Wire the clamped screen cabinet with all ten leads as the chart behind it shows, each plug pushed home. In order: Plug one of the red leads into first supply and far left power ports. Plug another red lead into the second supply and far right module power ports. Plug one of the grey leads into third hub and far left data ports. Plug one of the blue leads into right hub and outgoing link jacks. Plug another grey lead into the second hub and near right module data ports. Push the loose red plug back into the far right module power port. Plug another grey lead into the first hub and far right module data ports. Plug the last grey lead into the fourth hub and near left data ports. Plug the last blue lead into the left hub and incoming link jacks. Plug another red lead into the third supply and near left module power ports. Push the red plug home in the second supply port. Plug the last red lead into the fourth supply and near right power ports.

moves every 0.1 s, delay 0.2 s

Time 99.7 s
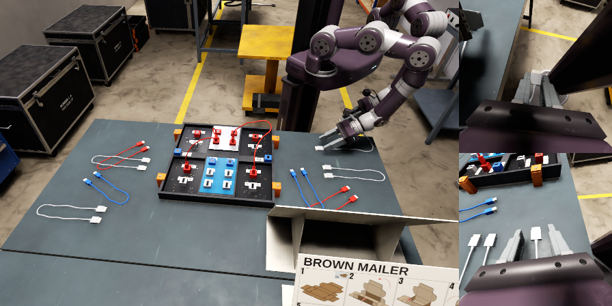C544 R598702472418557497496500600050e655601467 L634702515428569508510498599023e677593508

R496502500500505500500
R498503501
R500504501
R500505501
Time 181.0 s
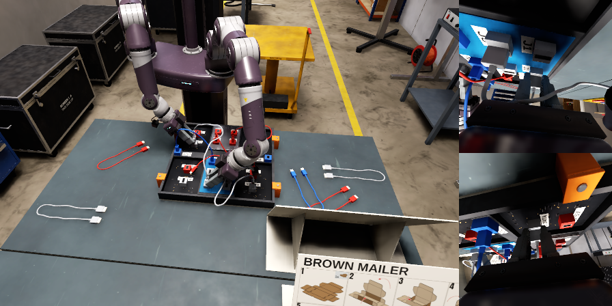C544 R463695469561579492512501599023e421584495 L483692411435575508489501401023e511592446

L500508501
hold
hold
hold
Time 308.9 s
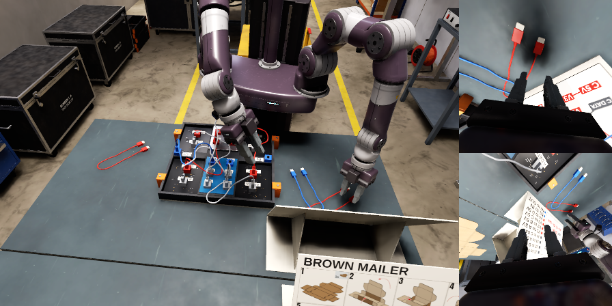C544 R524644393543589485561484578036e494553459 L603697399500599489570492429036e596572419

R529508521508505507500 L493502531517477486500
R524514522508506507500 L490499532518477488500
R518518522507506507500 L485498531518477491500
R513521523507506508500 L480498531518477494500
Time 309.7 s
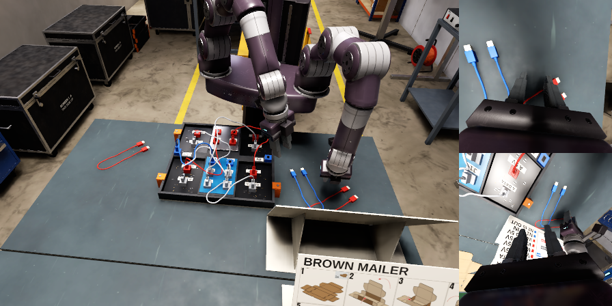C544 R544656410520598499577485562036e510556460 L592699423516586548598490484036e581581405

R501516516503505507500 L467505520514480508500
R500510511502503505500 L477503512509487506500
R499504506 L488501506504493504500
L495500503
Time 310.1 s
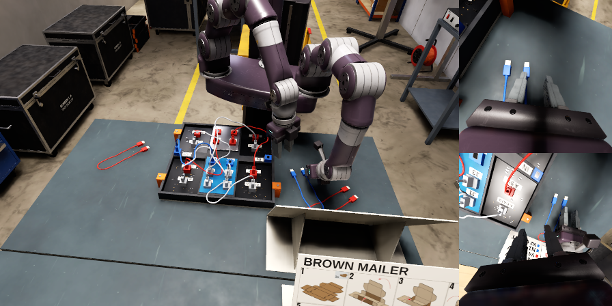C544 R545664417509600503583491555036e515559460 L578702433491573568599498514036e582591402

hold
hold
hold
L499500502500499500500
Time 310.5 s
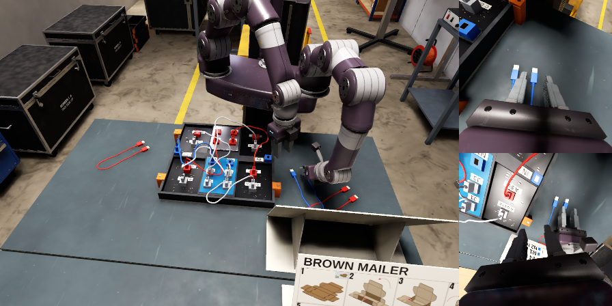C544 R545665418508600503583492555036e515559460 L576702434487571569598500518036e583591402

L498501504
L498502505500498500500
L497502505500498499500
L497502505500498499500
L497503505500498500500
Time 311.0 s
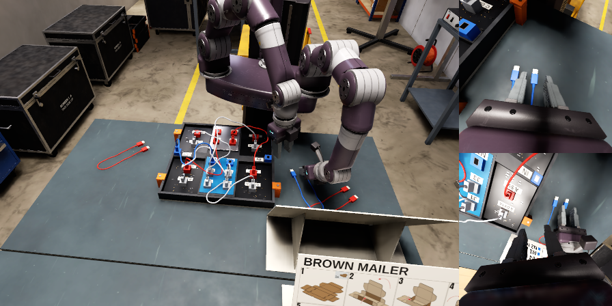C544 R545665418508600503583492555036e515559460 L575703435485571569598500520036e583592401

L498504504
L500505502
L500505501
L499504500
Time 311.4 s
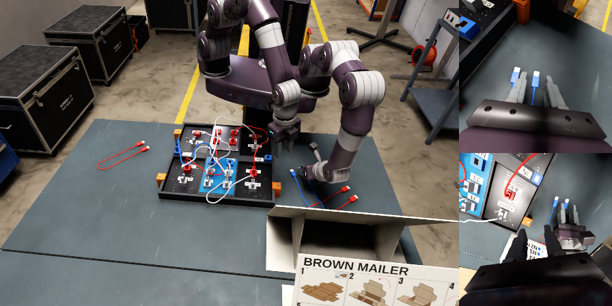C544 R545665418508600503583492555036e515559460 L574705436484570569597500522036e583594401

L499503500
L500503501
L500504501
L500504501
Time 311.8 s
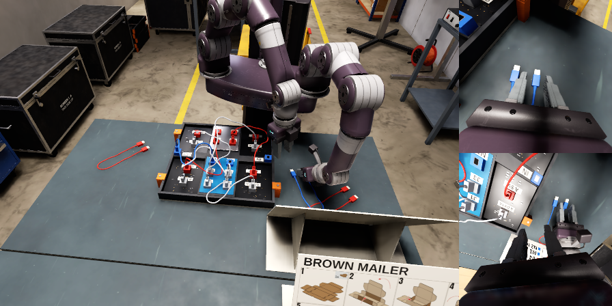C544 R545665418508600503583492555036e515559460 L574707436484570569597500522036e583596401

L500499501
hold
hold
hold
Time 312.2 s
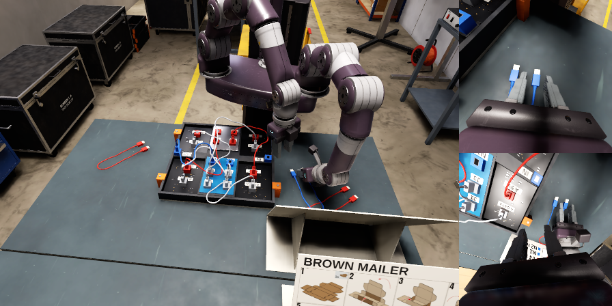C544 R545665418508600503583492555036e516559460 L575707436484570569597500522036e583596401

L499499501
hold
L499499501500500500464
hold
hold
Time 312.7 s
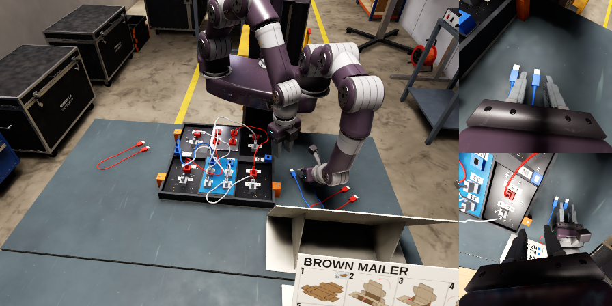C544 R545665418508600503583492555036e515559460 L574707436484571569597500522036e583596401

hold
hold
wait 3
L500493501
R500501502500500500505 L501487502
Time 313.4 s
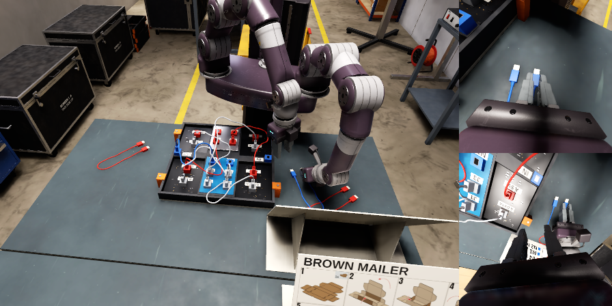C544 R545665418508600503583492555036e515559460 L574707436484570569597500522014e583596401

R504512503500500501500 L509488503
R509526505500501502500 L519494504
R514540507499502503500 L530496505501501501500
R516549509499502504500 L537496506
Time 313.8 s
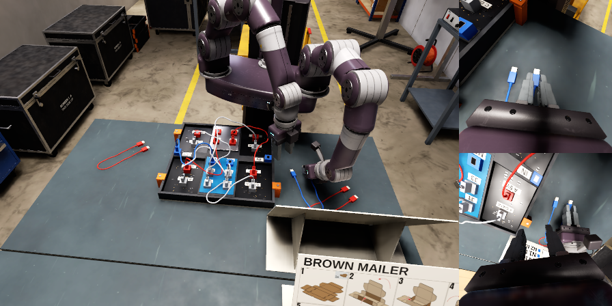C544 R547670419506600504584493554041e518562458 L578703437484571569597500523014e587593402

R516551512498502503500 L541496508501502500500
R517550515498502502500 L542496509
R521546520498502501500 L545495509500502498500
R524539524498502501500 L545495509499502498500
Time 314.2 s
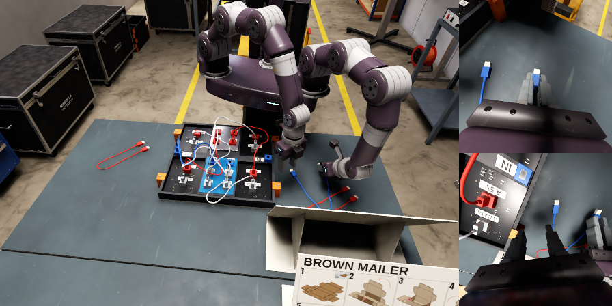C544 R554692423501600502586498552041e529577454 L595702440483570570598502522014e602592406

R522525523 L536496509499502498500
R517511518 L525497507
R509502510499500499500 L512498504500502498500
R503500504
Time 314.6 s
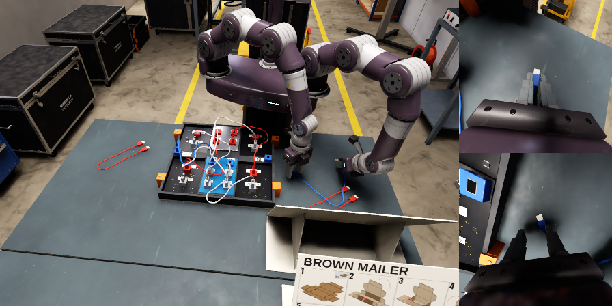C544 R563704432499600501587500550041e538587458 L611701443485571569598501520014e614590412

hold
hold
hold
hold
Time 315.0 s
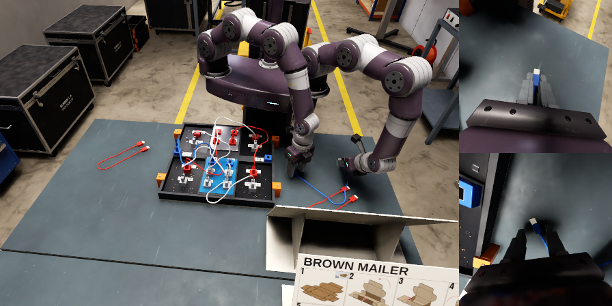C544 R564704433500600500587500550041e538587458 L612701443487571569598500519014e614590412

R499500502500495500500
R499501503500490500500
R500502503500488500500
R500502503500488500500
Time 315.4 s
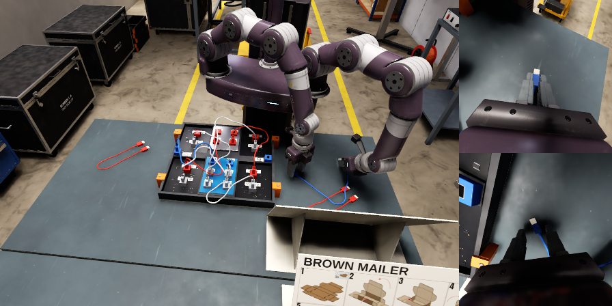C544 R564704433500600500583500556041e538587458 L612701443487571569598500519014e614590412

R500501503500488500500
R500501503499488500500
R500503503
R500504502500498499500
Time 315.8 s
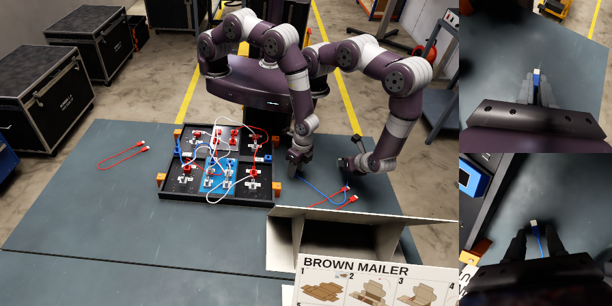C544 R565705434500600500571500570041e539588459 L612701443487571569598500519014e614590412

R499505501
R499505500500500500500
R499504501
R500503501
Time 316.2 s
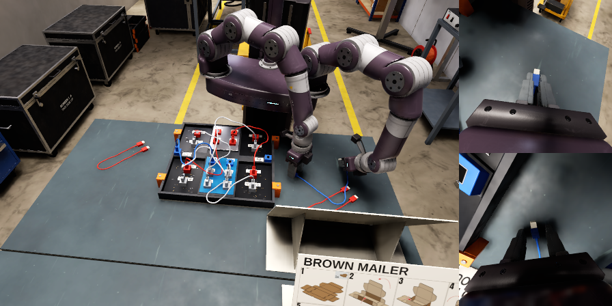C544 R565708434500600500570500572041e539589458 L612701443487571569598500519014e614590412

R500503501
R500503501
R499503501
R499503501
